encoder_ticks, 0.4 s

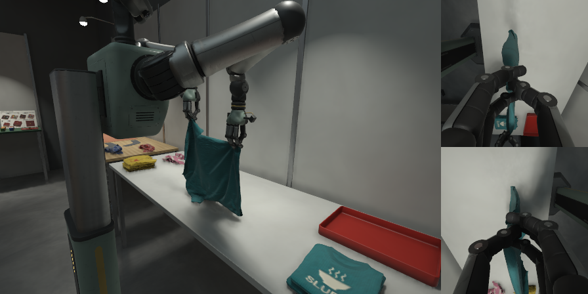R joints 123 41 -117 128 -71 16 -6, 421 -183 349, 0 0 -100, -100 0 0, 0, tips 0 0 140, 23 -3 142, 0 15 149, -23 -4 142. L joints 136 35 -116 125 -71 31 -4, 426 153 438, 0 0 -100, 100 -1 0, 0, tips 0 -1 142, 23 8 141, 0 -16 149, -23 7 141. Torso joints 879. Base. Camera -220 -789 533, 65 72 -22, 74 -67 1
3443,2512,721,3507,1235,2234,1982,0,0,0,140,23,-3,142,0,15,149,-23,-4,142,3592,2447,732,3466,1242,2403,2004,0,0,-1,142,23,8,141,0,-16,149,-23,7,141,879,0,0,2048

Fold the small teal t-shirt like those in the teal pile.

3580,2524,730,3558,1231,2364,2020,0,0,11,133,23,-3,141,0,-5,140,-23,-4,141,3735,2447,729,3482,1246,2542,2017,0,0,-17,132,23,8,140,0,5,140,-23,6,141,878,0,0,2048
